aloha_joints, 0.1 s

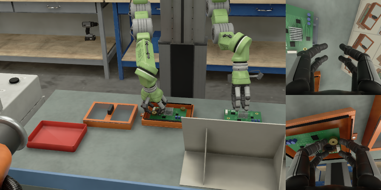R joints -14 11 57 14 53 -126 158, 481 -59 44, -34 6 -94, -16 -99 0, 26, tips 19 -21 146, 18 21 146, -18 21 146, -18 -21 146. L joints 13 -18 67 61 34 -107 -149, 556 308 135, 35 8 -93, 92 16 36, 28, tips 18 22 147, 18 -22 147, -18 -22 147, -18 22 147. Torso joints 814. Base. Camera 1821 212 917, -84 -20 -50, -21 98 -5
[0.231, -0.323, 1.162, 1.066, 0.599, -1.867, -2.607, 0.23, 0.018, 0.022, 0.147, 0.018, -0.022, 0.147, -0.018, -0.022, 0.147, -0.018, 0.022, 0.147, -0.251, 0.194, 0.996, 0.252, 0.920, -2.203, 2.763, 0.21, 0.019, -0.021, 0.146, 0.018, 0.021, 0.146, -0.018, 0.021, 0.146, -0.018, -0.021, 0.146, 0.814, 0.000, 0.000, 0.000]

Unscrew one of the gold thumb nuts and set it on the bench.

[0.231, -0.323, 1.163, 1.066, 0.600, -1.868, -2.607, 0.22, 0.018, 0.022, 0.147, 0.018, -0.021, 0.147, -0.018, -0.023, 0.147, -0.018, 0.023, 0.147, -0.252, 0.196, 0.991, 0.254, 0.917, -2.199, 2.756, 0.15, 0.019, -0.018, 0.146, 0.018, 0.017, 0.146, -0.018, 0.017, 0.146, -0.018, -0.017, 0.146, 0.814, 0.000, 0.000, 0.000]
